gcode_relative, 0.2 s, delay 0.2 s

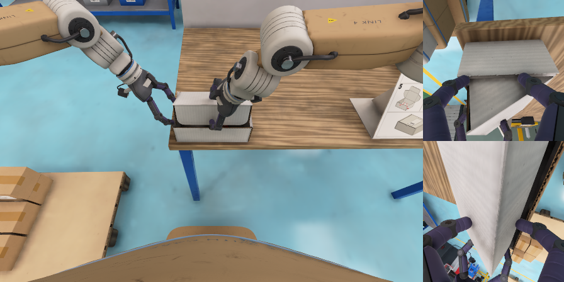R 470 2 117, 41 35 -84, -90 0 -44, 59, tips 0 -37 135, 0 38 136. L 484 124 96, -1 -51 -86, 100 -1 -1, 70, tips 0 44 145, 0 -43 145. Base. Head 0 57. Camera 91 1 538, 54 0 -84, 0 -100 0

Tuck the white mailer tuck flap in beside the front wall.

T1 G91 G1 X0.0 Y0.0 Z0.0 A-0.1 B-0.3 C0.0 S45.3
T1 M100 (thumb) 0.0 1.7 -0.1
T1 M100 (index) 0.0 -1.6 -0.7
T2 G91 G1 X0.0 Y0.0 Z0.0 A0.0 B0.0 C0.0 S69.2
